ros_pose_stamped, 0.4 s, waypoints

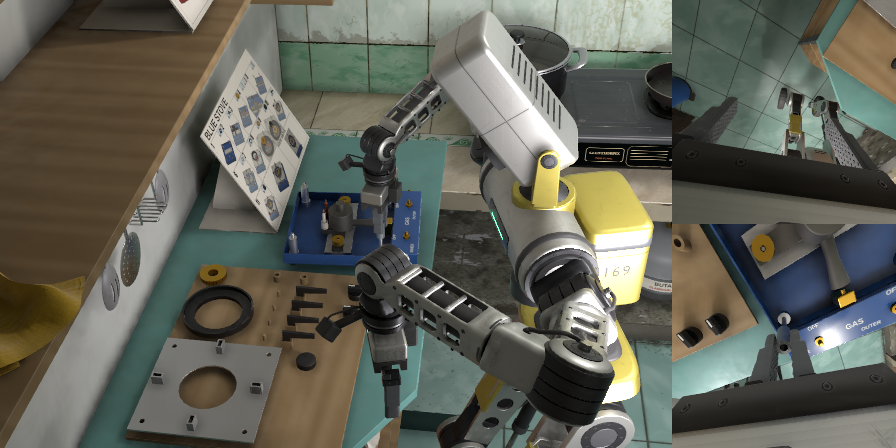R 257 -391 113, 0 0 -100, -46 -89 0, 16. L 340 250 321, 0 0 -100, 0 -100 0, 110. Base. Camera 467 1188 1338, -6 -79 -61, -99 11 -5
right_pose: {position: {x: 0.2575, y: -0.3908, z: 0.1131}, orientation: {x: 0.972, y: -0.236, z: 0.003, w: 0.001}}
right_gripper: {position: 0.0162}
left_pose: {position: {x: 0.3401, y: 0.2496, z: 0.3212}, orientation: {x: 1.000, y: 0.001, z: 0.000, w: 0.000}}
left_gripper: {position: 0.1100}
base: {forward: 0.0000, left: 0.0000, turn_left: 0.000}

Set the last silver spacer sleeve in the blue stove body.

right_pose: {position: {x: 0.2576, y: -0.3908, z: 0.0922}, orientation: {x: 0.971, y: -0.237, z: 0.001, w: 0.001}}
right_gripper: {position: 0.0104}
left_pose: {position: {x: 0.3400, y: 0.2496, z: 0.3214}, orientation: {x: 1.000, y: 0.001, z: 0.000, w: 0.000}}
base: {forward: -0.0002, left: -0.0001, turn_left: 0.000}
